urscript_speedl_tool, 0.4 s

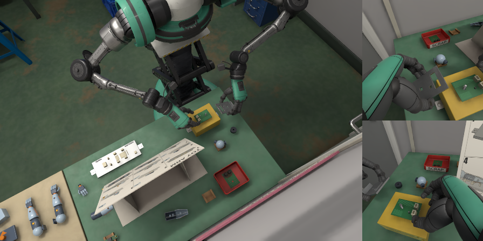R 4 962 436, 57 76 31, 47 0 -88, 26, tips 15 18 124, 15 76 125, 6 43 74, -10 40 66, -21 39 59. L 146 965 486, -42 87 -24, -48 1 88, 51, tips 15 -12 125, 24 -78 125, 6 -78 126, -10 -43 56, -22 -42 51. Base. Camera 1070, -5 91 40, 100 6 0

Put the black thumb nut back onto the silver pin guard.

speedl(in_tool([-0.082, -0.005, -0.177, -0.01, 0.01, -0.03]), a=5) # right
rq_move(185) # right
set_thumb([0.000, 0.000, 0.000]) # right
set_index([0.000, 0.000, 0.000]) # right
set_middle([0.000, 0.000, 0.000]) # right
set_ring([0.000, 0.000, 0.000]) # right
set_little([0.000, 0.000, 0.000]) # right
speedl(in_tool([0.137, 0.036, 0.058, 0.00, -0.64, 0.01]), a=5) # left
rq_move(158) # left
set_thumb([0.000, 0.000, 0.000]) # left
set_index([0.000, 0.000, 0.000]) # left
set_middle([0.000, 0.000, 0.000]) # left
set_ring([0.000, 0.000, 0.000]) # left
set_little([0.000, 0.000, 0.000]) # left
set_base([0.000, 0.000, 0.000])
